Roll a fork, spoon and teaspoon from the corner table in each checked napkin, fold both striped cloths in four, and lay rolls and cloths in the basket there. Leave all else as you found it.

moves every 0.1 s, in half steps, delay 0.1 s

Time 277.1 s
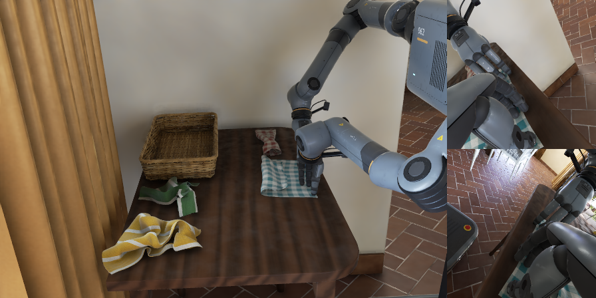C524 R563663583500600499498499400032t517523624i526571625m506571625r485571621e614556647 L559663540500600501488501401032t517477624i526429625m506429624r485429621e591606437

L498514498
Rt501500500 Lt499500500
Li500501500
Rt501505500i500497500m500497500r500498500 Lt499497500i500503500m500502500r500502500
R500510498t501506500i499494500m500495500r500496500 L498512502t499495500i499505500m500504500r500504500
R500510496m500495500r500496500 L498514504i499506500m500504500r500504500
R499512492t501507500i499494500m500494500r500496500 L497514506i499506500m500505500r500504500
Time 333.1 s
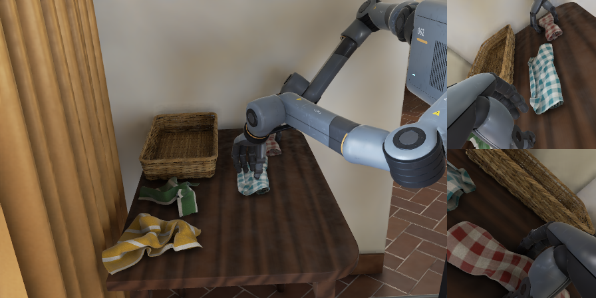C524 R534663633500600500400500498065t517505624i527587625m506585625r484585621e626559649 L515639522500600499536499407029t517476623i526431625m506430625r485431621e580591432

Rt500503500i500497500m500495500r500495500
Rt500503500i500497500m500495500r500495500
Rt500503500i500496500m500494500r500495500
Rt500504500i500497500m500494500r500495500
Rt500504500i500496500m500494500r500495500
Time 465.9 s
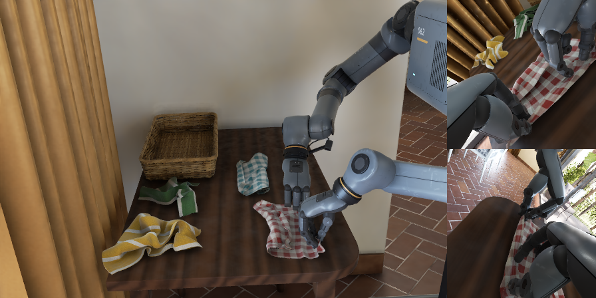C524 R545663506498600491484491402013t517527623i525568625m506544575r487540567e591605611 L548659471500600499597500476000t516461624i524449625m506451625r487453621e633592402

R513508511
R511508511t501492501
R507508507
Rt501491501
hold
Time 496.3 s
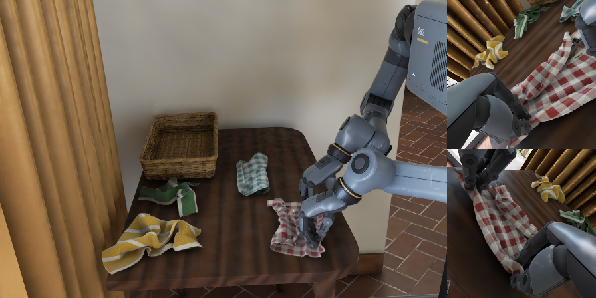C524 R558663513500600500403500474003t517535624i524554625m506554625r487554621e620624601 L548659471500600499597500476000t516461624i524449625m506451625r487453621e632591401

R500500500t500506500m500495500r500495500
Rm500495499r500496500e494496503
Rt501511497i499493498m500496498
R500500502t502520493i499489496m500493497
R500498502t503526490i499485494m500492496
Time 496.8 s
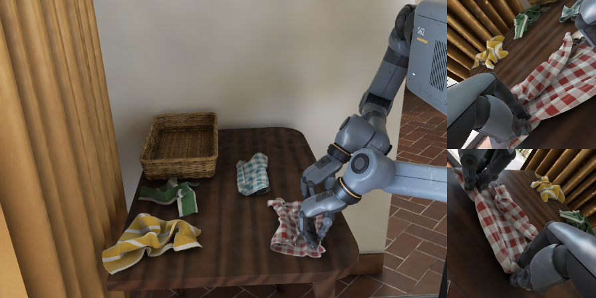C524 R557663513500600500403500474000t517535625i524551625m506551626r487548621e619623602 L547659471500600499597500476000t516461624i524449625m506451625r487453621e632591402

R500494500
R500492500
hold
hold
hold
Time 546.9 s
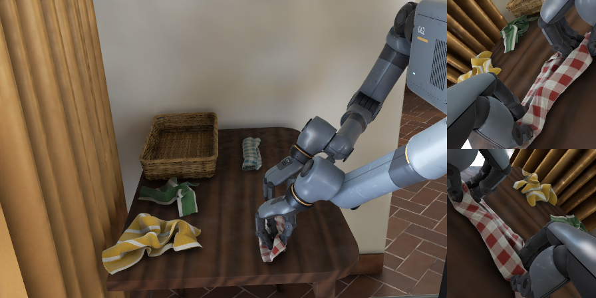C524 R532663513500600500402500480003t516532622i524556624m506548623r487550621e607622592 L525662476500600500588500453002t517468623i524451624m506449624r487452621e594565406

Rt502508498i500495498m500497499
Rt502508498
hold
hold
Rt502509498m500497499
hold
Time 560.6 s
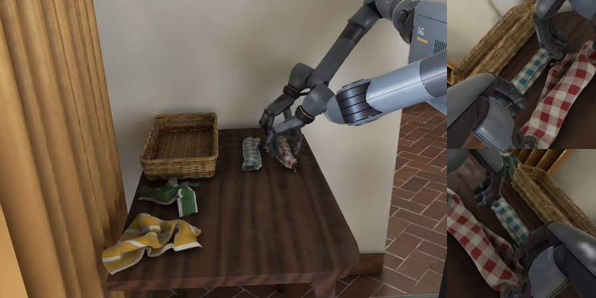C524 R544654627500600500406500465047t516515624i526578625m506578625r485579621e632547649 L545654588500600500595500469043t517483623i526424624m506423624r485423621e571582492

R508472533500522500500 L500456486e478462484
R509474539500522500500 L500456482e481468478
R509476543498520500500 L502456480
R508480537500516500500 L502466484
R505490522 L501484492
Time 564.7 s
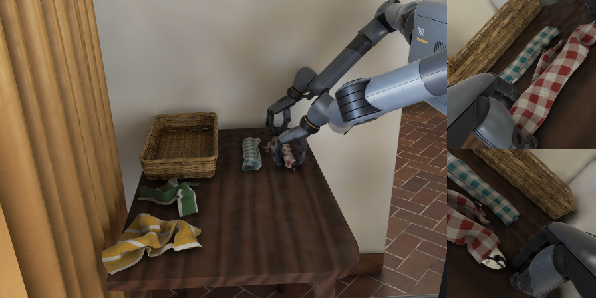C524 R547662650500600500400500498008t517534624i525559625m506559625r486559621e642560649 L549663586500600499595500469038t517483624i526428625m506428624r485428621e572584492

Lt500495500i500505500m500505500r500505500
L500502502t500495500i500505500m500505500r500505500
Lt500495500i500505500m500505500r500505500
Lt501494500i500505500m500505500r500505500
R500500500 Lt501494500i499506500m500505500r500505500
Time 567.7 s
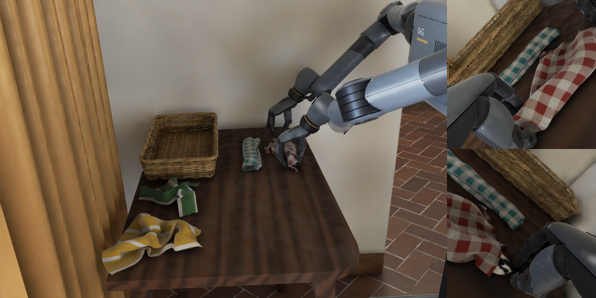C524 R548662646500600500400500498008t517534624i525559625m506559625r486559621e644562649 L549663586500600500595500469021t517478624i525438626m506441625r487447621e573584492

R499500488
R501500488
R501500490
R501500490
R499500488
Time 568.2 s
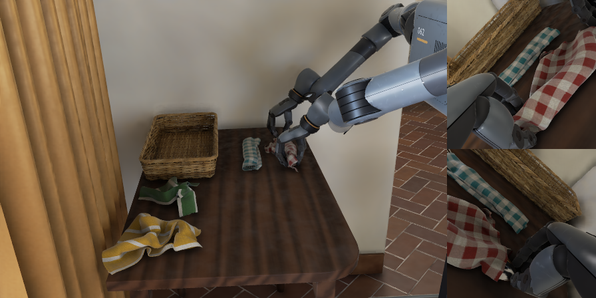C524 R548662643500600500400500498008t517534624i525559625m506559625r486559621e646564648 L549663586500600500595500469021t517477624i525438626m506441625r487447621e573584492

R499500490
R499500490
R499500490
R497500490
R497500490
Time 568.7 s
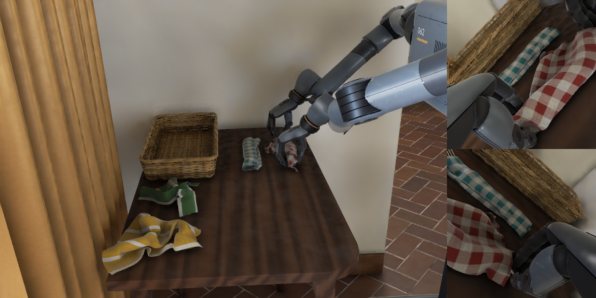C524 R547662640500600500400500498008t517534624i525559625m506559625r486559621e646566648 L549663586500600500595500469021t517477624i525438626m506441625r487447621e573584492

hold
hold
hold
R500492504t500495500i500505500m500505500r500505500
R501484508t500490500i501510500m500511500r499511500
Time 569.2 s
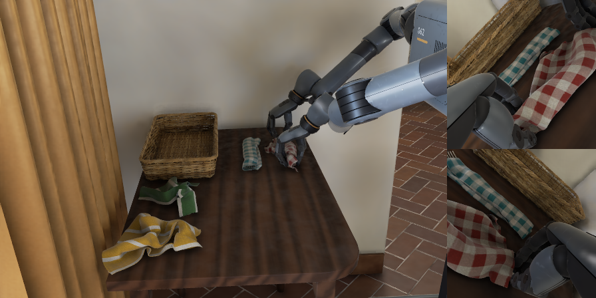C524 R547662640500600500400500498009t516534624i525560625m506559625r486559621e647567648 L549663586500600500595500469021t517477624i525438626m506441625r487447621e573584492

R503476506t500485500i501515500m500512499
R504470500500496500500t500483500i502517500m500513500r499512500
R503460492500492500500t500482500i502517500m500515500r499514500
R504458485500490500500t500482500i502517500m500517501r498519500
R506472479500488500500m500516500r499516499
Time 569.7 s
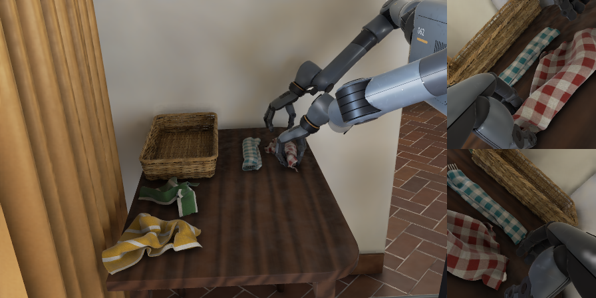C524 R548654639500600500400500494054t516511624i527583625m506580625r485579622e646557649 L549663586500600500595500469021t517477624i525438626m506441625r487447621e573584492

R505488477500488500500
R505494477500488500500
R505498475500486500500
R505500473500486500500
R503500473500488500500
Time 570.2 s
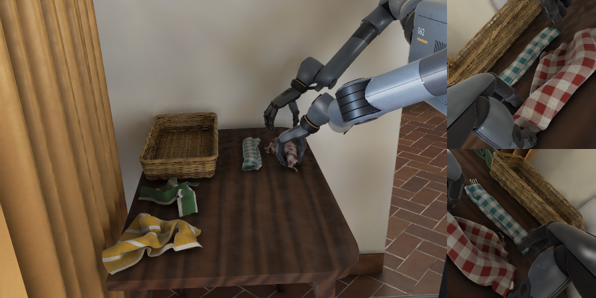C524 R549651633500600500402500482074t516501624i528592625m506593625r483592621e644550649 L549663586500600500595500469021t517477624i525438626m506441625r487447621e573584492

R502500484
R501500494500498500500
hold
hold
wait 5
R501510492500502500500
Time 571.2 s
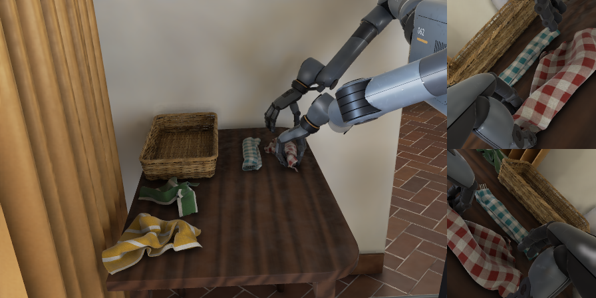C524 R550651630500600500402500478074t516501624i528592625m506593625r483592621e643549649 L549663586500600500595500469021t517477624i525438626m506441625r487447621e573584492

R502522484500504500500
R500524486500504500500
R501524490500504500500
R500526496
R500526498
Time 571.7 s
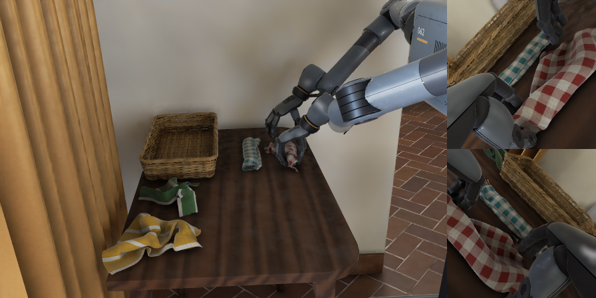C524 R550656627500600500402500481074t516501624i528592625m506593625r483592621e646558649 L549663586500600500595500469021t517477624i525438626m506441625r487447621e573584492

R500522500
R500518500
R500516500
R500514500
R500510500
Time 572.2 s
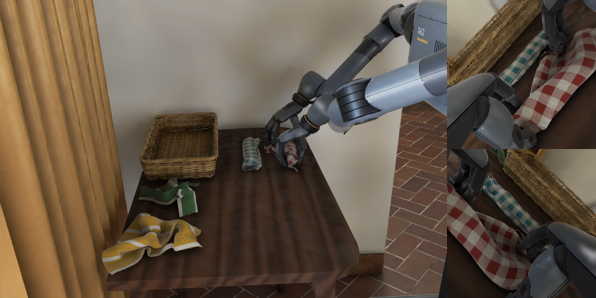C524 R550662627500600500402500481074t516501624i528592625m506593625r483592621e646565648 L549663586500600500595500469021t517477624i525438626m506441625r487447621e573584492

R500506500
hold
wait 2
Rt500503500i500496500m500495500r501494500
hold
Rt500503500i500496500m500495500r501494500
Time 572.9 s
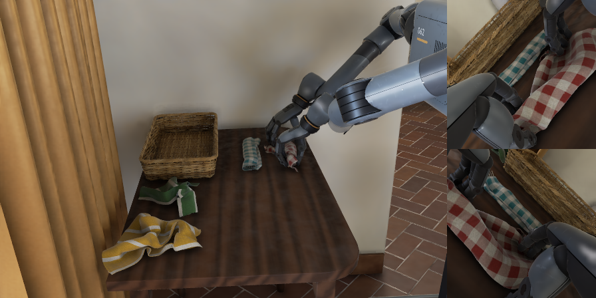C524 R550663627500600500402500481073t516502624i528591625m506592625r483591621e646566648 L549663586500600500595500469021t517477624i525438626m506441625r487447621e573584492

Rt500503500i500496500m500495500r500495500
Rt500503500i500495500m500495500r500495500
Rt500503500i500495500m500495500r500495500
Rt500503500i500495500m500495500r500495500
Rt500503500i500495500m500495500r500495500
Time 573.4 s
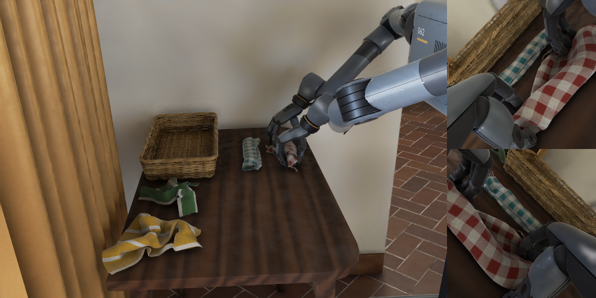C524 R550663627500600500402500481059t517507624i527583625m506583625r484581621e646566648 L549663586500600500595500469021t517477624i525438626m506441625r487447621e573584492

Rt500503500i500495500m500495500r500495500
Rt500504500i500495500m500494500r500495500
Rt500504500i500495500m500494500r500495500
Rt500504500i499495500m500494500r500496500
Rt500505500i499495500m500494500r500496500
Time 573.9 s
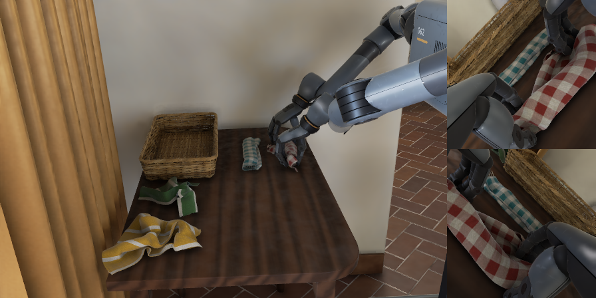C524 R550663627500600500402500481047t517512624i526576625m506575625r485574621e646566648 L549663586500600500595500469021t517477624i525438626m506441625r487447621e573584492

Rt500505500i499495500m500494500r500496500
Rt500505500i499494500m500494500r500496500
Rt500505500i499494500m500494500r500496500
Rt500506500i499494500m500494500r500496500
Rt500506500i499494500m500494500r500496500
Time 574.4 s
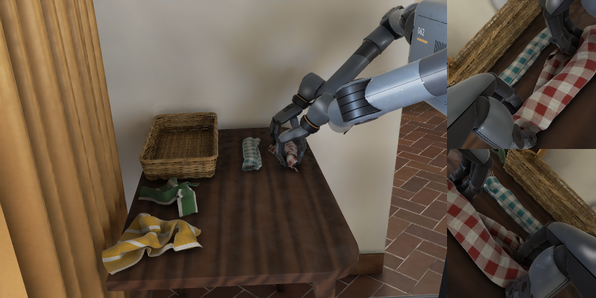C524 R550663627500600500402500481030t517519624i525566625m506565625r486567621e646566648 L549663586500600500595500469021t517477624i525438626m506441625r487447621e573584492

Rt500506500i499494500m500494500r500496500
Rt500507499i499494499m500493499r500496500
Rt500507499i499494499m500493499r500496500
Rt500507500i499494500m500493499r500496500
Rt500507500m500493499r500496500
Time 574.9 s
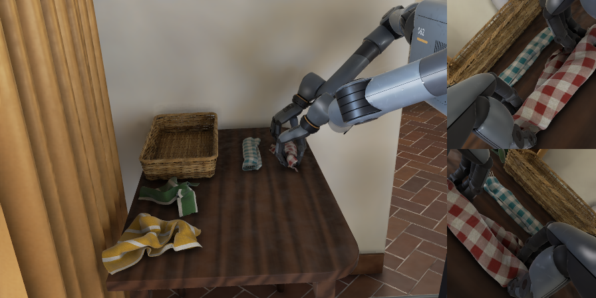C524 R550663627500600500402500481017t516525624i524558624m506558625r486561621e646566648 L549663586500600500595500469021t517477624i525438626m506441625r487447621e573584492

Rt500505500i500495500m500493499r500496500
Rt501502499i499494499m500498499r500496500 L500502500
Ri499494499r500496500
Rt501508498i500499499m500498499r501492500
Rt501512498i500498499m500496499r501492500
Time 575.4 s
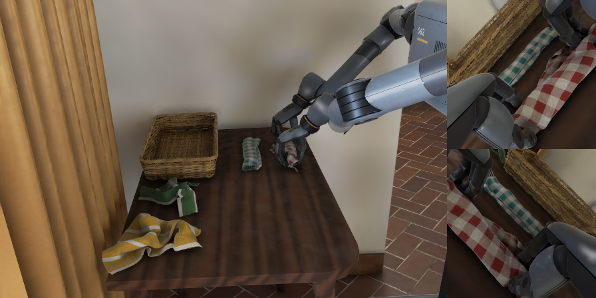C524 R550663627500600500402500481008t517527624i524550625m506553625r487555621e646566648 L549663586500600500595500469021t517477624i525438626m506441625r487447621e573584492

Rt501515497i500496498m500495499
Rt501514497i500497498m500496499 Lr500501500
Rt501513497m500496499
R500502500t501513497i500496499
Rm500497499
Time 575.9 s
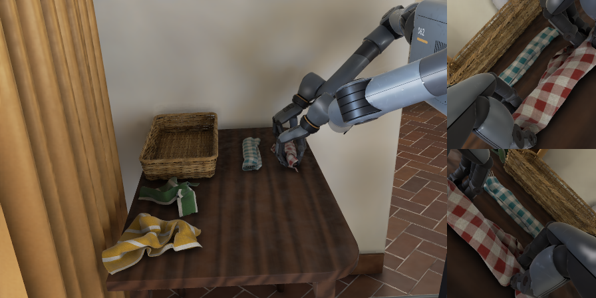C524 R550663627500600500402500481000t516532624i523547624m506549624r487548621e646566648 L549663586500600500595500469021t517477624i525438626m506441625r487447621e573584492

Rt502514496
Ri500495498m500496499
hold
R502502502
Rm500497498
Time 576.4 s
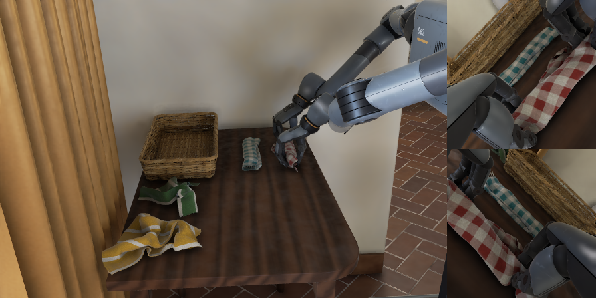C524 R550663627500600500402500481000t516534624i524549624m506548625r487548621e646566648 L549663586500600500595500469021t517477624i525438626m506441625r487447621e573584492

hold
R500502500
hold
hold
hold
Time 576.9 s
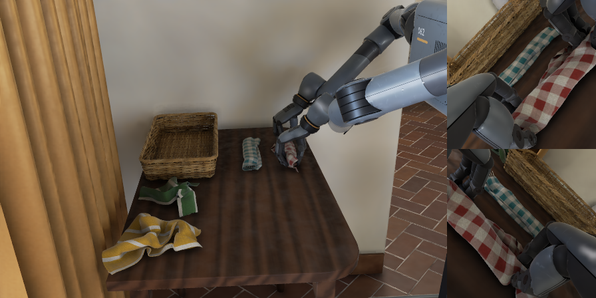C524 R550663627500600500402500481000t516534624i524549624m506548624r487548621e647566648 L549663586500600500595500469021t517477624i525438626m506441625r487448621e573584492

hold
hold
hold
hold
hold
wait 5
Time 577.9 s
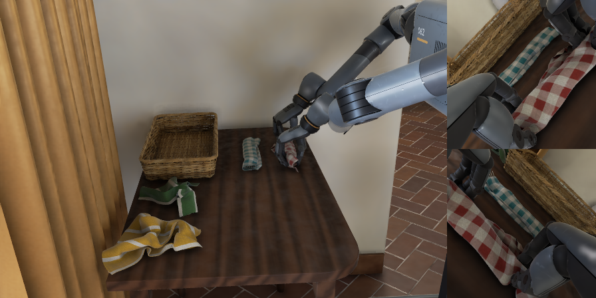C524 R550663627500600500402500481000t516534623i524549624m506548624r487548621e647566648 L549663586500600500595500469021t517477624i525438626m506441625r487448621e573584492

R500500502
hold
R500500500
Rt501509498i500496498m500498499
Rt501506499i500497499m500499500
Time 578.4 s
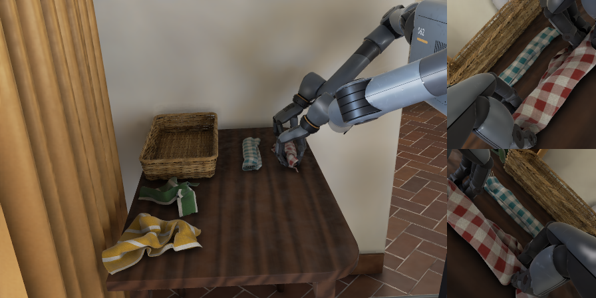C524 R550663627500600500402500481000t516535623i524549624m506548624r487548621e647566648 L549663586500600500595500469021t517477624i525438626m506441625r487448621e573584492

hold
hold
Rm500498499
Ri500496499
Rt501507498
Rm500498499
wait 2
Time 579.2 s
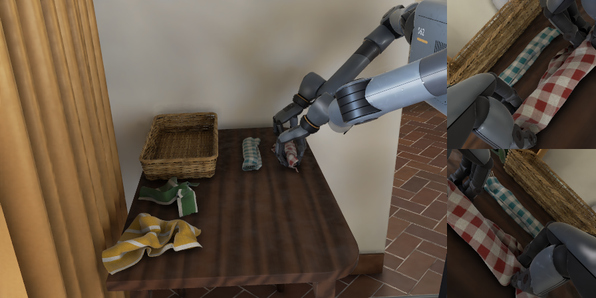C524 R550663627500600500402500481000t516534624i524548624m506548625r487548621e647566648 L549663586500600500595500469021t517477624i525438626m506441625r487448621e573584492

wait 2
R502494500502500500500 L502498500504500500500
R502488500506500499500 L506492499506500499500
R502484500506500499500 L508490497508500501500m500504499
R504484498506500501500 L508490497508502501500t500488498i499508498m500504499r500501500
R506484497506500501500 L508492497508502499500t500490498i499508498
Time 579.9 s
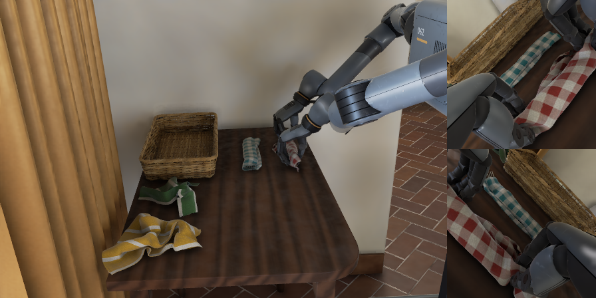C524 R551660627500600504402501481000t516534624i524548624m506548625r487547621e648564648 L550661586500600504595502469014t518472624i525439625m506445624r487448621e572585490

R506484499506500499500 L508492499508500499500t500489497i499509497m500503499r500501500
R506482497506500499500t501508498i500496499m500498499 L508492501t500487497i499510497r500501500
R508482497506500499500t501509498e504486500 L508492499504500502500m500503499r500501500
R508484499504500502500t501510497i500495498m500497499e504486500 L510490499r500501500
R510486499504500500500t502511497e506488499 L512492499504500500500m500502500r500502500
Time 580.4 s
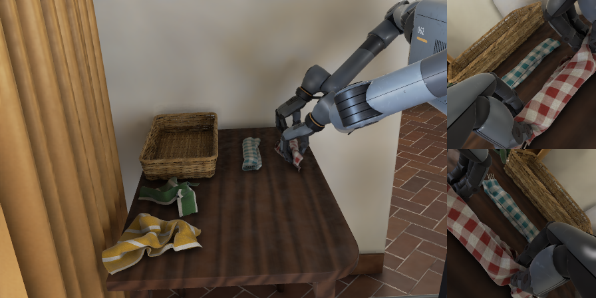C524 R553656627500600509402502481000t516535624i524549625m506548625r487547621e650562648 L552658586499599510595504470002t517465623i524445624m506447623r487449621e571585487

R512484499504498500500t502512496i499493497e508488499 L512492501t500497499i500504499m500501500
R512482499504498500500t502513496m500496498e512486499 L512492501504500500500t500499500i500502500
R514484498506498499500e514486498 L514492498504498500500i500502500m500501500r500501500
R516484498e512486499 L514492498504498500500
R516484498504500502500e516486496 L514492498i500503499r500501500e496496498
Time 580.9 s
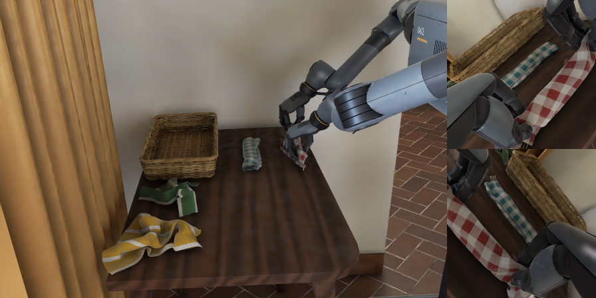C524 R556652627500599514402503480000t516536624i524550625m506548625r487547621e653558647 L555656586500599513595504471002t517465623i524446624m506448624r487451621e571585485

R516484498504500502500e516490496 L512494499502500500500t500498499m500501500e496492498
Re510494497 L510496501502500500500e500498498
hold
R500500500
hold
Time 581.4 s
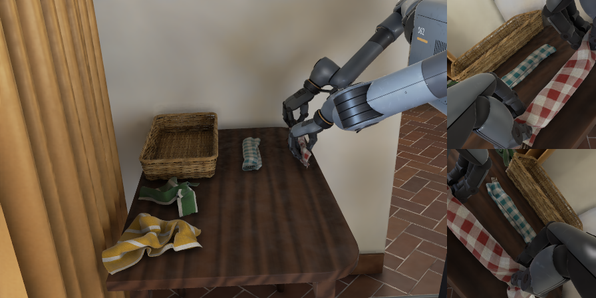C524 R558649627499599516402502480000t516536624i524550625m506548625r487547621e657556647 L558655586500599515596505471001t517466622i524447624m506448624r487452621e570585484

hold
hold
hold
R498506500498500498500 L496504500496500500500
R496514500496500498500 L494510501492500501500
R496516502494500501500 L492510501492498501500
